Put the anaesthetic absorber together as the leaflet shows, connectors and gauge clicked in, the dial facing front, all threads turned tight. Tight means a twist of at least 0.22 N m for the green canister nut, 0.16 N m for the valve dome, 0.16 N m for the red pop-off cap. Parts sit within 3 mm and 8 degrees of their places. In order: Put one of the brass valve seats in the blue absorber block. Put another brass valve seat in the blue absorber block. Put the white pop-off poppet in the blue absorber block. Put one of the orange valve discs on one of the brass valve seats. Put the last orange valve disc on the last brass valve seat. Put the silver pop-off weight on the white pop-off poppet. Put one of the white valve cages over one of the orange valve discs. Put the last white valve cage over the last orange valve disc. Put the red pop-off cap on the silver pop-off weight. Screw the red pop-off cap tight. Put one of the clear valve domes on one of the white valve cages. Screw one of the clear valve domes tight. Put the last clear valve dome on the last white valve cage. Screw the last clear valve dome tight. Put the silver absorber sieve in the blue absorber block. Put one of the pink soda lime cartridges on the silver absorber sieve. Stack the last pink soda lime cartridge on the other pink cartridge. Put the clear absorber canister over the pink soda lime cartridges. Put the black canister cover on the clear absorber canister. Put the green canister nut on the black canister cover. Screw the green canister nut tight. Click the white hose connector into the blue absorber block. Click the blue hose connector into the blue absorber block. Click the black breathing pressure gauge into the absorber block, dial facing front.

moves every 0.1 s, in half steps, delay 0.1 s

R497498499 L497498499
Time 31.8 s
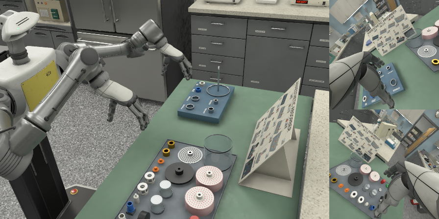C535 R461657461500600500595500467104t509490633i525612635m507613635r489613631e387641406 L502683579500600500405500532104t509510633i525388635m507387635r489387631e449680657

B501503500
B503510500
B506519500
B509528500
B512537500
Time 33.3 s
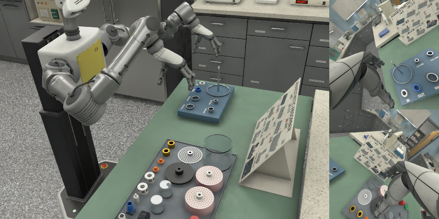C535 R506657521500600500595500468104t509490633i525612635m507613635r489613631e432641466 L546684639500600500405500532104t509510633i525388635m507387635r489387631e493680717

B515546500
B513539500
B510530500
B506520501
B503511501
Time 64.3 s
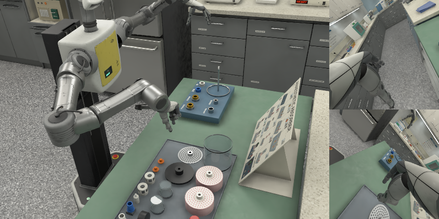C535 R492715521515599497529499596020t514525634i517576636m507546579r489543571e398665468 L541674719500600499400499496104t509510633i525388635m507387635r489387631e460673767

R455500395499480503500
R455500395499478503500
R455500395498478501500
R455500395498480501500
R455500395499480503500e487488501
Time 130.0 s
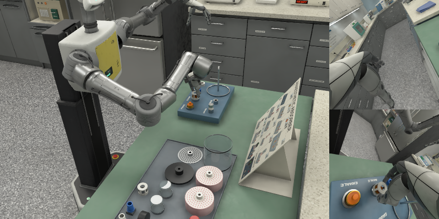C535 R526721600513599508465497594025t514522634i517579636m507546577r489545567e472684511 L541674719499600500400499496104t509510633i525388635m507387635r489387631e461673767

R497494499502502499500r500499503
R497478499r500499502
R494462492
R484452468
R473454442
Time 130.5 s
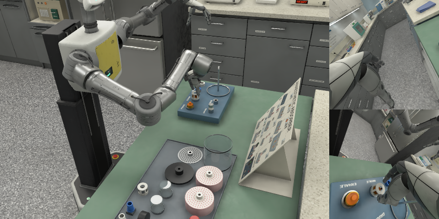C535 R526715598513599509466496594025t514522634i517579636m507547580r489543571e471681508 L541674719499600500400499496104t509510633i525388635m507387635r489387631e461673767

R463470418498502501500
R457490403e442490431
R455498400501502502500e433494431
R456500397501504502500e429494435
R456500397
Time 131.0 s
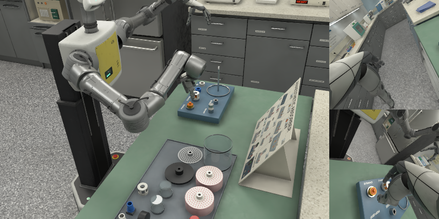C535 R515710575514599509468496595025t514522634i517579636m507547580r489543571e454678490 L541674719500600500400499496104t509510633i525388635m507387635r489387631e461673767

R454500398498502501500
R454500398498502501500m500500501
R454500398499502503500
R456500397499504503500
R456500397e423478463
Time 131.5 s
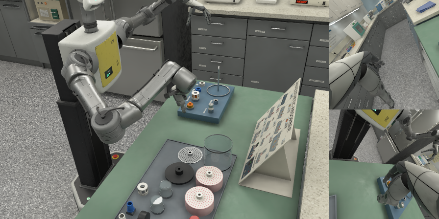C535 R504710547514599508470497595025t514522634i517579636m507547580r489543571e431675476 L541674719499600499400499496104t509510633i525388635m507387635r489387631e461673767

R454500398498502501500e423474468
R454500398498504501500e425474473
R454502398
R456500397501502502500
R456500397501504502500
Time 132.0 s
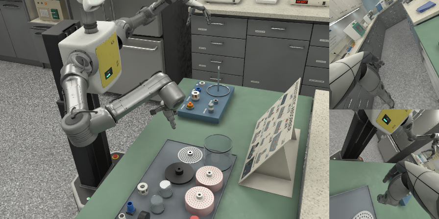C535 R492710520515599507473497596025t514522634i517579636m507547580r489543571e410668469 L541674719500600500400500496104t509510633i525388635m507387635r489387631e461674767

R457500399
R455500400498502501500
R454500398496504502500e452472494
R454500398e461470495
R454500398498502501500
